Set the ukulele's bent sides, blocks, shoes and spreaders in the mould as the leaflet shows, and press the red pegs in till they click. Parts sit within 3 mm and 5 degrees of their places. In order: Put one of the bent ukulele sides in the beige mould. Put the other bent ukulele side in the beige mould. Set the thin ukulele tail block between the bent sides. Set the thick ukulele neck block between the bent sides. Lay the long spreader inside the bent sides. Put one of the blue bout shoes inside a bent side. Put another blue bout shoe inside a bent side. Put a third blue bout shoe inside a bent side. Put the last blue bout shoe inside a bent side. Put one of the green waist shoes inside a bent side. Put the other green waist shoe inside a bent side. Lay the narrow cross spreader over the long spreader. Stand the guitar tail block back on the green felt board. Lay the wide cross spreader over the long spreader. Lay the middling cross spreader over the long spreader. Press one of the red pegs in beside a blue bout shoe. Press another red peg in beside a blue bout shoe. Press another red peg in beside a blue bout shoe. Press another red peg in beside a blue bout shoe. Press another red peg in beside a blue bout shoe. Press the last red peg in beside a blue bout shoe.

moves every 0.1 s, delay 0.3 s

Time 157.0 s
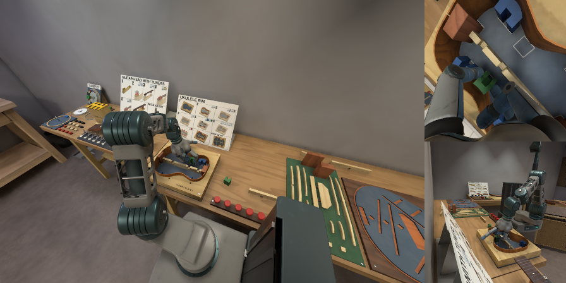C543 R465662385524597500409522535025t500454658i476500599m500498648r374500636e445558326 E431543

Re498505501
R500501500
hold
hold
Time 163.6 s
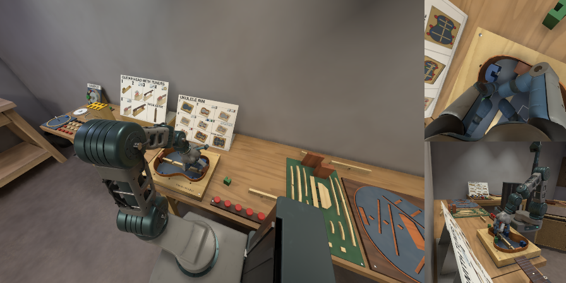C543 R479656378526592530440540431002t500500657i520500625m500521624r479500625e449551304 E431543

R500502500
R500505500
R499506500500499499500
R499506499
R499506499
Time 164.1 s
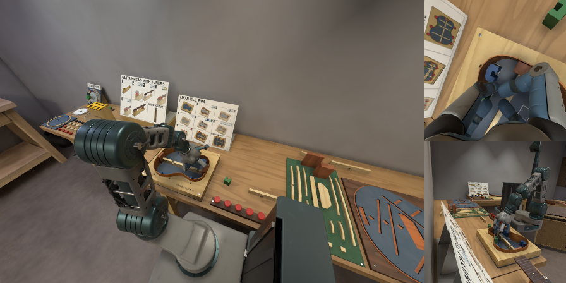C543 R479656378526591530439540431002t500500657i520500625m500521624r479500625e449551305 E431543

R500506500
R500506500
R500506500
R500505500
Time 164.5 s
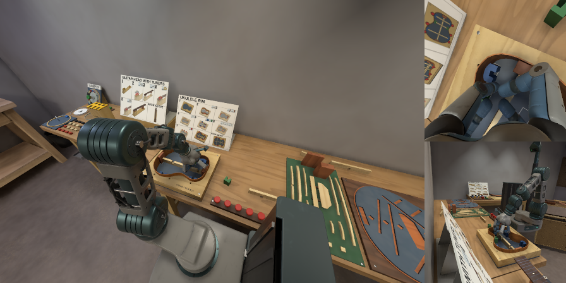C543 R479659378527591531440541431002t500500657i520500625m500521624r479500625e449551306 E431543

R500504500
R500504500
R500502501
R501501503
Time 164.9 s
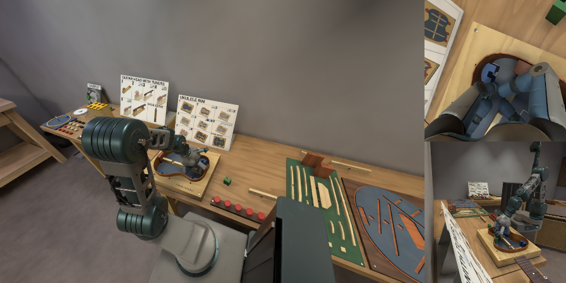C543 R479662378527591531440541431002t500500657i520500625m500521624r479500625e449552308 E431543

R501500504
R501500504
R500499503
R500499503
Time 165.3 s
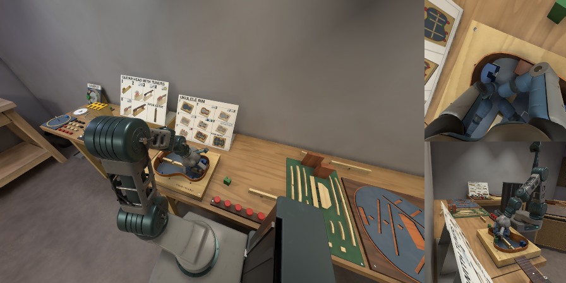C543 R479663379527591531440541431002t500500657i520500625m500521624r479500625e449552310 E431543

R500500502
hold
hold
R500500499
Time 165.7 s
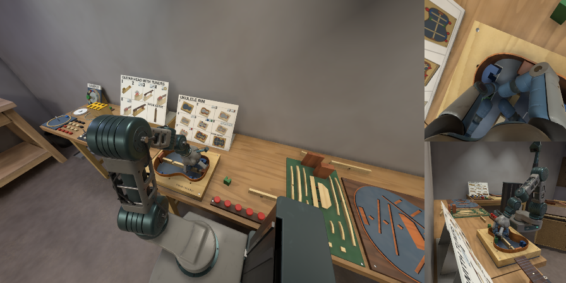C543 R479662380527591531440541431002t500500657i520500625m500521624r479500625e449552311 E431543

R500500496
R499499492
R499494494
R499488497
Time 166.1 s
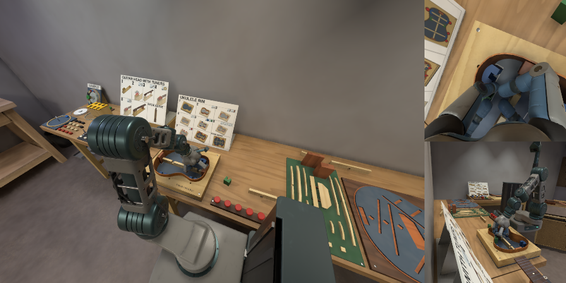C543 R479663380527591531440541431002t500500657i520500625m500521624r479500625e450552311 E431543

R500481500
R500475500
R500471500
R500473500
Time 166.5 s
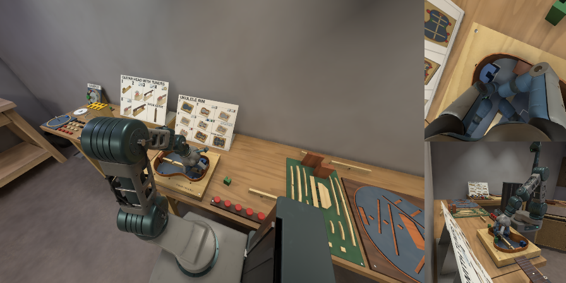C543 R479660378527591531440541431002t500500657i520500625m500521624r479500625e449551307 E431543

R500483500
hold
hold
hold
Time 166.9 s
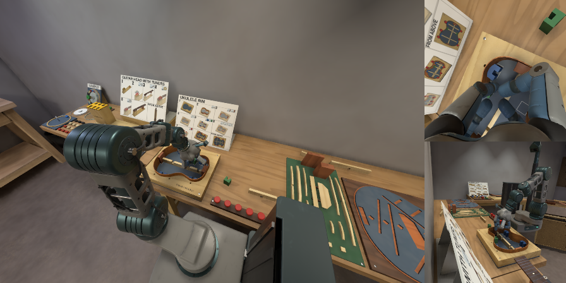C543 R478649378527591531440541431002t500500657i520500625m500521624r479500625e448550299 E431543

hold
R503497501502508501500
R505496501503517503500
R506499501504525504500
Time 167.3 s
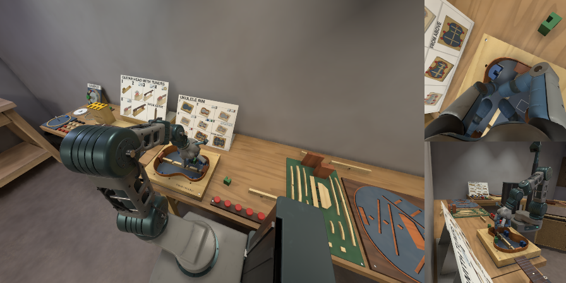C543 R479648378527591531440541431002t500500657i520500625m500521624r479500625e448550299 E431543

R506505500505530504500
R504508501507533503500
R502509501507533502500
R502509501507533501500
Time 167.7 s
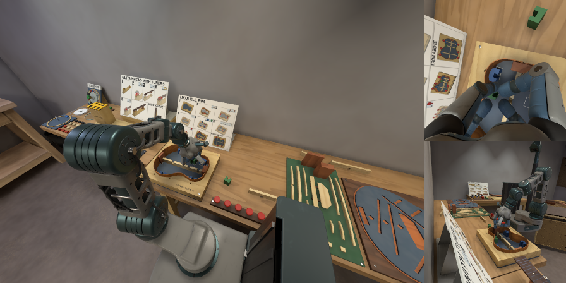C543 R481647378531591527423541452002t500500657i520500625m500521624r479500625e448550300 E431543

R501511501507531501500
R500514500505520500500
R500516500502508500500
R501510500
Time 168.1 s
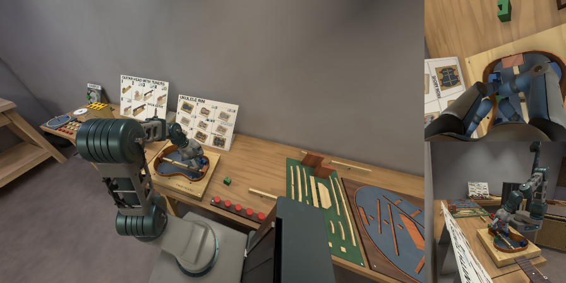C543 R482651378540590519409541497002t500500657i520500625m500521624r479500625e447552307 E431543

R500504500
hold
hold
hold
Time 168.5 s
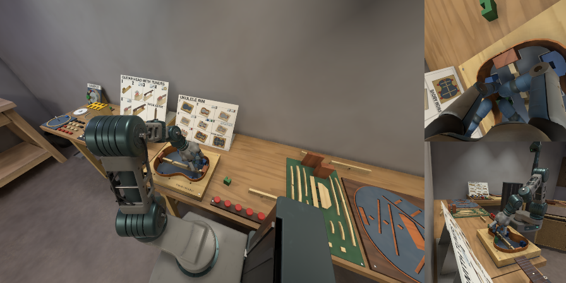C543 R482656378542589517409541510002t500500657i520500625m500521624r479500625e446553313 E431543

R501501500
R501503500
R500505500
R500506500
R500506499499500500500
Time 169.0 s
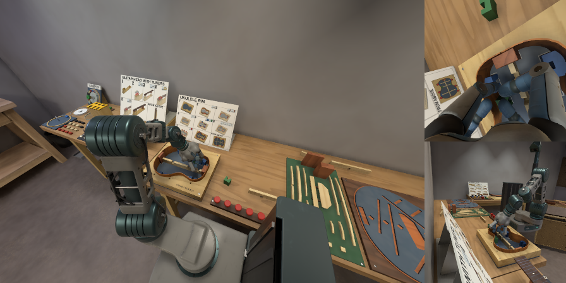C543 R482656378542589517409541510002t500500657i520500625m500521624r479500625e446553313 E431543

R500506500
R500506500
R500506500
R500506500
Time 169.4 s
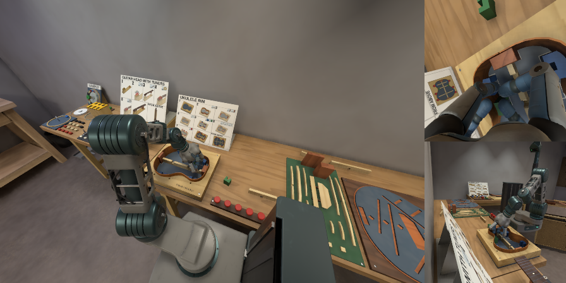C543 R482659378542589516409541510002t500500657i520500625m500521624r479500625e446554315 E431543

R500505500
R500504500
hold
R501501501
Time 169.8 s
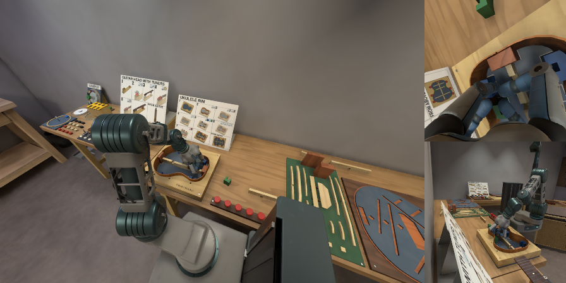C543 R482661378542589516409541510002t500500657i520500625m500521624r479500625e446555317 E431543

R502500501
R503500501
R503500501e500502499
R502500502e499503500
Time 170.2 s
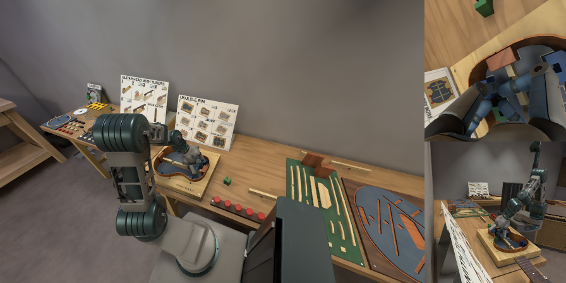C543 R483662378542589516409541510002t500500657i520500625m500521624r479500625e446555318 E431543

hold
hold
hold
hold
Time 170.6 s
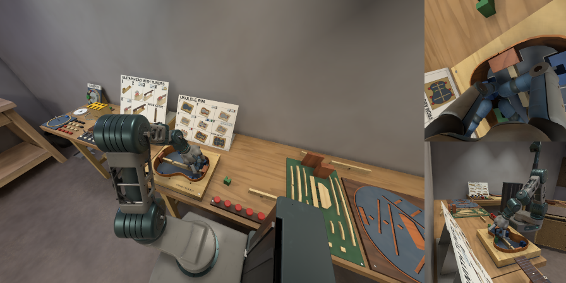C543 R483662379542589516409541509002t500500657i520500625m500521624r479500625e447556318 E431543

R498500498
R496499497
R496494498
R498488499
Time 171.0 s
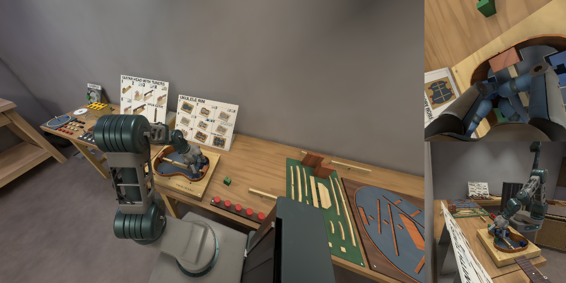C543 R483662379542589516409541510002t500500657i520500625m500521624r479500625e446556318 E431543

R499481500
R500475500
R500472500
R500473500
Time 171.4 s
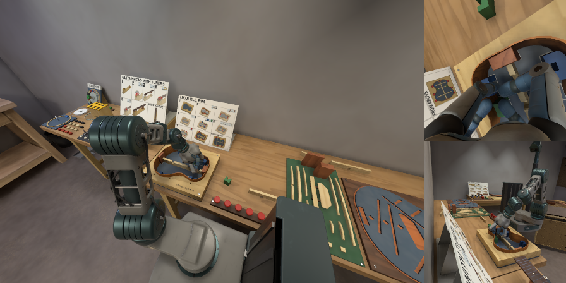C543 R482659378542589516409541510002t500500657i520500625m500521624r479500625e446555315 E431543

R500483500
hold
hold
R500500500
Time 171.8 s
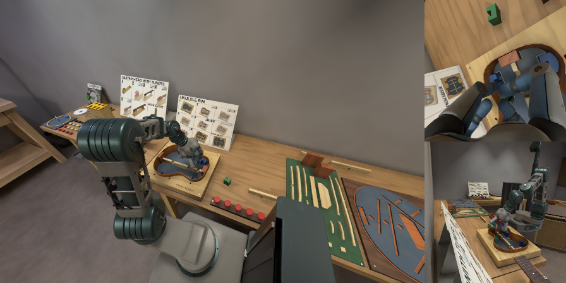C543 R482648378542589517409541510002t500500657i520500625m500521624r479500625e446553309 E431543

hold
R495499500
R486498501
R479497500
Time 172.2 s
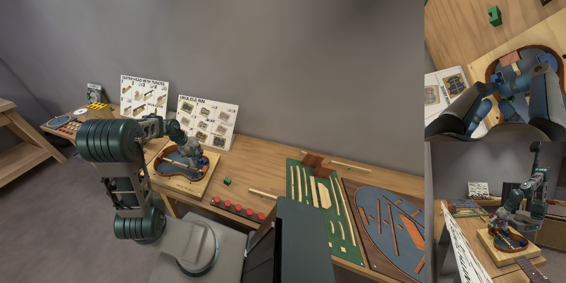C543 R482647378542589516409541510002t500500657i520500625m500521624r479500625e446552308 E431543

R479497499
R485498500
R493499501
hold
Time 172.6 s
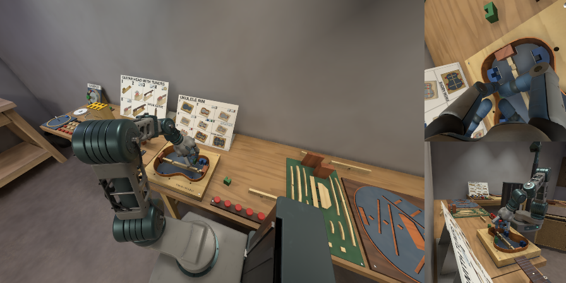C543 R476646378542589516409541510002t500500657i520500625m500521624r479500625e444552308 E431543

hold
R500493499
R500487500
R500490500
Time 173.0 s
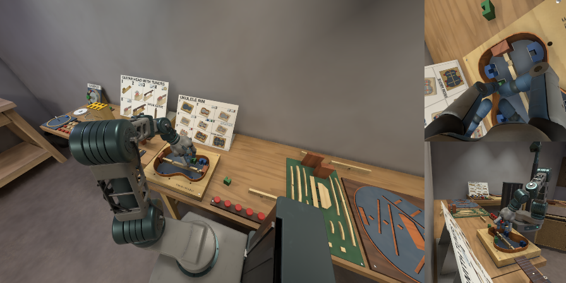C543 R473646378542589516409541510002t500500657i520500625m500521624r479500625e443553307 E431543

hold
hold
Rt500499501m500500501
R500499500t500486505i507500511m500507511r493500511
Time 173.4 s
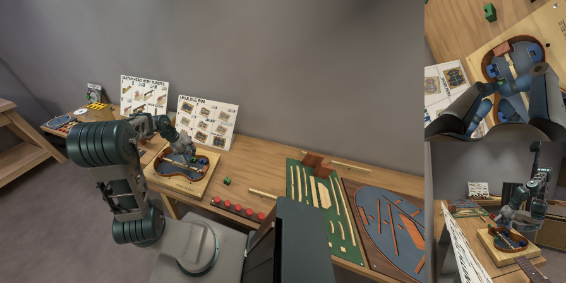C543 R473642378542589516409541509002t500500657i520500625m500521624r479500625e443552306 E431543

Rt500458510i528500529m500528529r472500529
Rt500428505i556500533m500555533r445500533
Rt500427495i564500520m500563520r437500520
Rt500452491
Rt500476492i524500498m500524498r476500498
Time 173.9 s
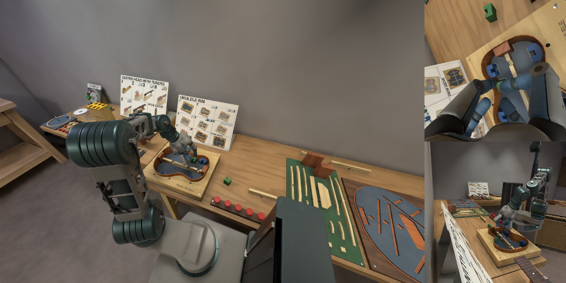C543 R473642378542589516409541510027t500483664i529500638m500529637r471500638e443552306 E431543

hold
hold
Rt500504499i509500496m500501498r499500498
Rt500513503i517500491m500491503r508500503
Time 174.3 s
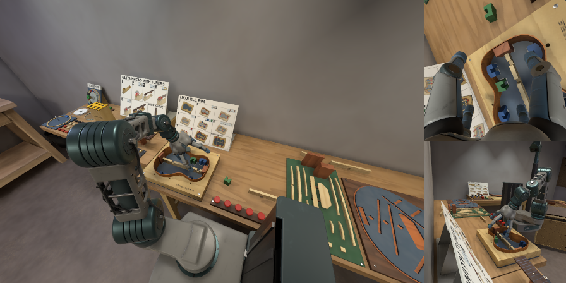C543 R473642378542589516409541510160t500410659i590500658m500590658r410500658e443552306 E431543

Rt500515503i518500490m500481506r519500506
Rt500517502i517500489m500481505r519500505
Rt500513500i515500489m500480504r520500504
Rt500512499i513500490m500480503r520500503
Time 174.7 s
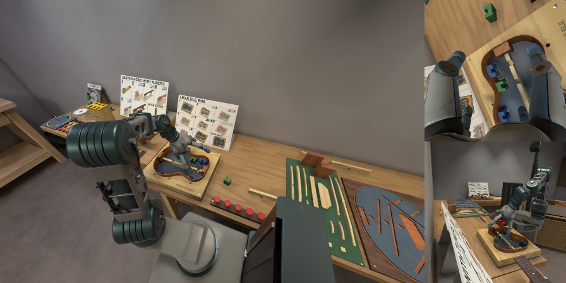C543 R473642378542589516409541510160t500413658i601500654m500591657r409500658e443552306 E431543

Rt500512498i510500491m500480502r520500502
Rt500510497m500480500r520500500
Rm500483499r520500499
Ri502500497m500487498r519500498
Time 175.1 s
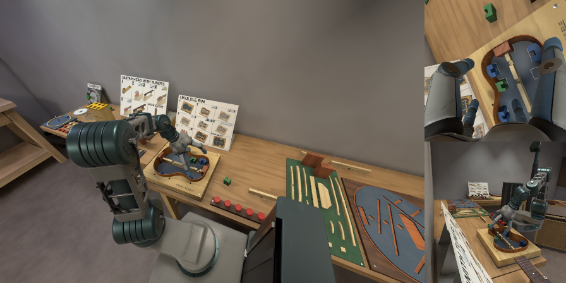C543 R473642378542589516409541510116t500432660i620500641m500567664r433500664e443552306 E431543

Rt500501500m500490498r519500497
Rm500492498r519500496
Ri501500499m500493498r519500495
R503496499500501500500m500494497r518500494
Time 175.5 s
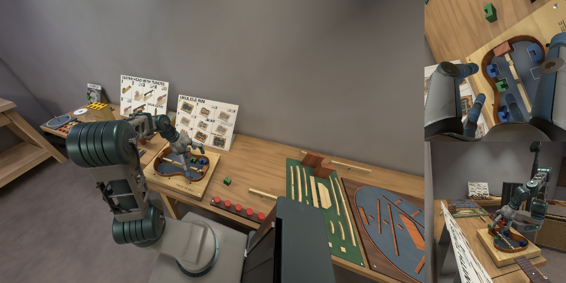C543 R473642378542589516409541510085t500442657i626500636m500545664r457500664e443552306 E431543

R508489498499502501500m500495497r518500493
R521486494497506503500m500495497r517500492
R537489488495513506500m500496497r516500490
R551494485493519509500m500497498r516500490
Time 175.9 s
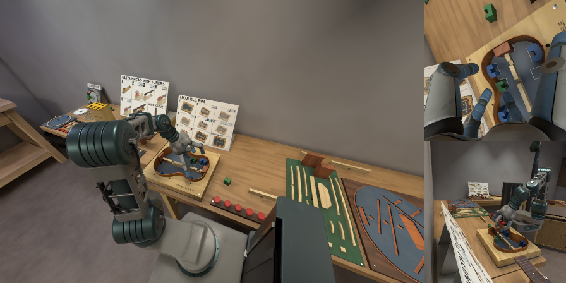C543 R474642378542589516409541510075t500442657i628500635m500536661r480500659e443552306 E431543

R558498483492523511500r515500489
R560502482492525513500r514500488
R560505481493525514500r513500487
R552515483495522513500r512500486
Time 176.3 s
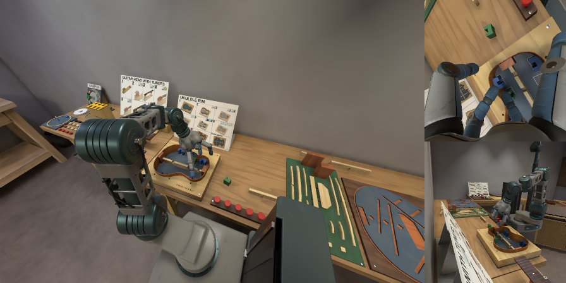C543 R487637374536593504409535523069t500442657i628500634m500531657r500500648e448551308 E431543

R539530487497517510500r510500488
R523537492499510506500r507500490
R509534497500504502500r504500491
R501523499500501500500r502500493
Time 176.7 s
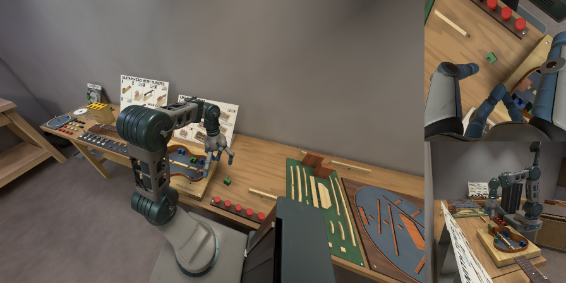C543 R510640365516598485417521551069t500442657i628500634m500530657r516500633e462552321 E431543

R499510500r501500493
Rr501500493
Rr501500493
R499500500r501500493
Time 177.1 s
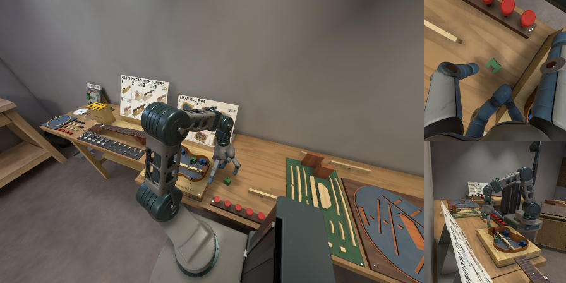C543 R516653363508598482421518558069t500442657i628500634m500530657r523500621e470555328 E431543

Rr500500493
Rr500500493
Rm500493501r500500493
Rr500500493
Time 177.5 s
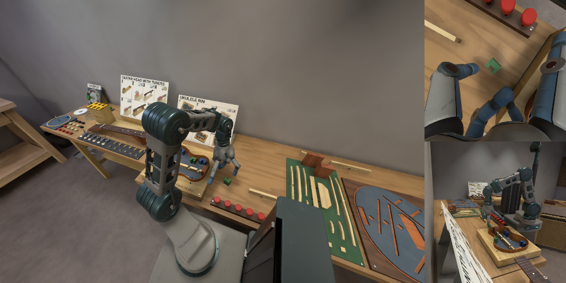C543 R516654363509598482421518558069t500442657i628500634m500530657r524500613e470555328 E431543

Rm500493501r499500493
Rm500490499r499500494
Rm500489498
Rm500488497
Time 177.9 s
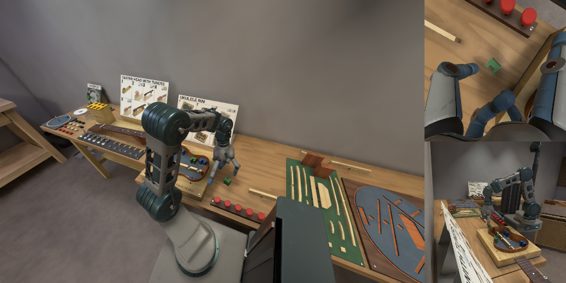C543 R516654363509598482421518558065t500442657i628500634m500526658r524500605e470555328 E431543

Rm500488496
Rm500488495
Rm500491496
hold
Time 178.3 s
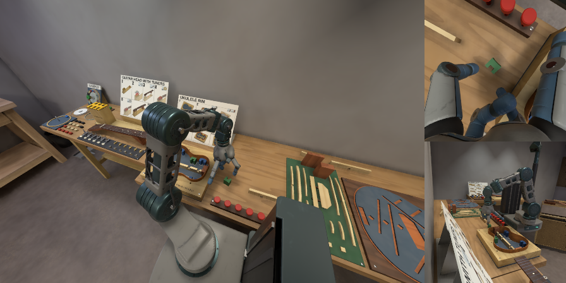C543 R516654363509598482421518558053t500442657i628500634m500514656r524500599e470555328 E431543

hold
R500507494m500499500
R499514489
R499520490
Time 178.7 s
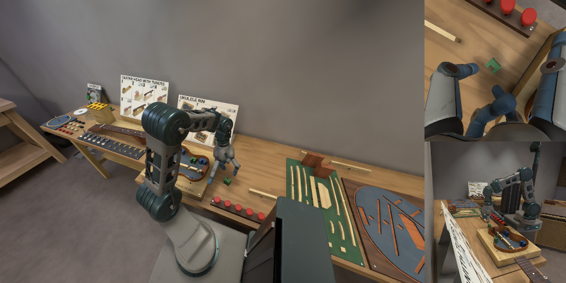C543 R516654363509598482421518558041t500442657i628500634m500503652r524500599e470555328 E431543

R499523493
R500521497
R500516499e503506504
R500509500e501506502
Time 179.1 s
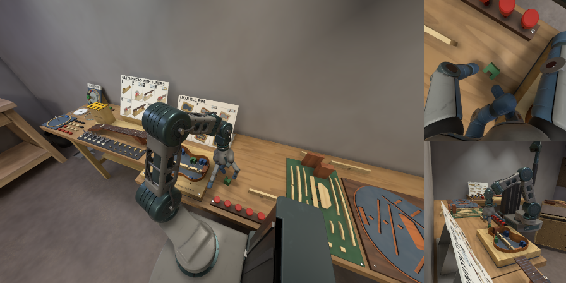C543 R516659360509598482421518558041t500442657i628500634m500502652r524500599e470555328 E431543

hold
hold
hold
Rt500512500m500494495
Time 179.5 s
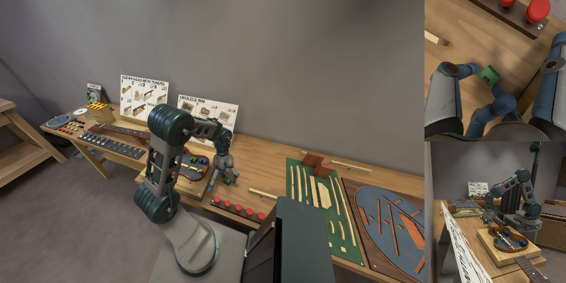C543 R516666359509598482421518558041t500442657i628500634m500502652r524500599e472558329 E431543

hold
hold
Rt500506500m500497497
Rt500509500m500495495
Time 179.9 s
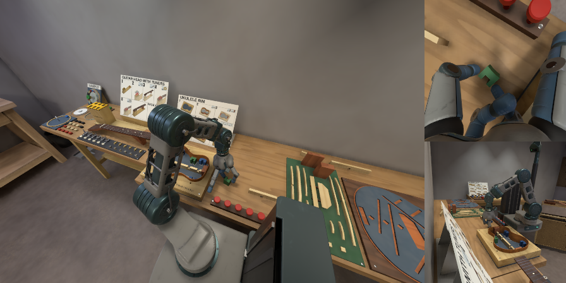C543 R516666359509598482421518558031t500449658i628500634m500499650r524500599e472558329 E431543

Rt500511499m500493493
Rt500512498m500491492
Rt500512497m500489491
Rt500512496m500487490
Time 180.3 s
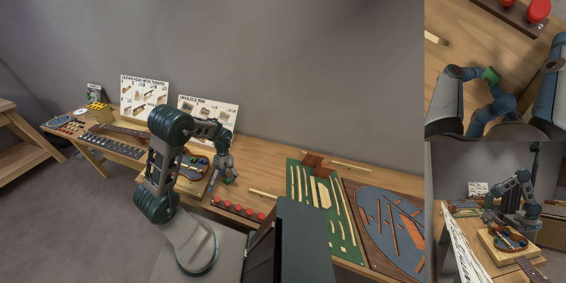C543 R516666359509598482421518558027t500453658i628500634m500499648r524500599e472558329 E431543

hold
hold
hold
R500488500
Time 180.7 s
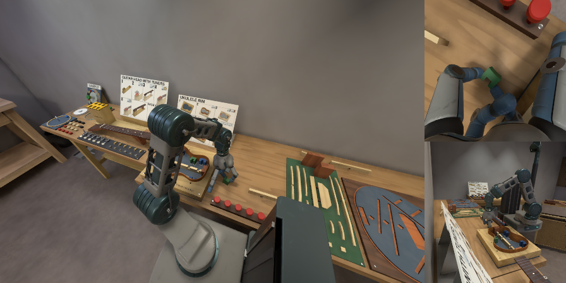C543 R516666359509598482421518558025t500454658i628500634m500499647r524500599e472558329 E431543

R499473500
R495458500
R487451501500499500500
R469458505500496500500
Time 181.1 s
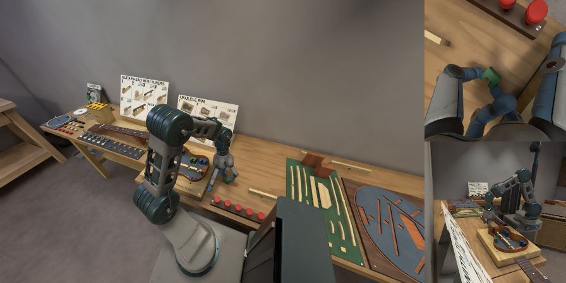C543 R516663359509598483421518558025t500454657i628500634m500499647r524500599e471557328 E431543

R450472507499494500500
R438486508498493499500
R435495508498492499500
R435500508499492499500
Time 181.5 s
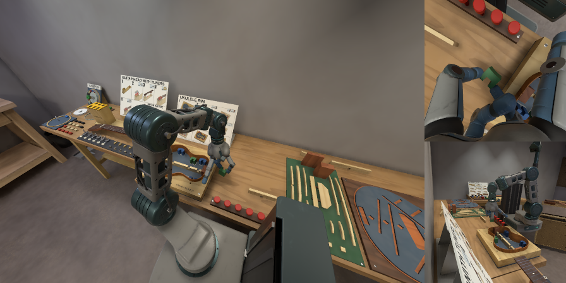C543 R507645361510598484419517555025t500454657i628500634m500498647r524500599e463553320 E431543

R435502509499492499500
R436507508499492499500
R440515508499493500500
R457530506500495500500
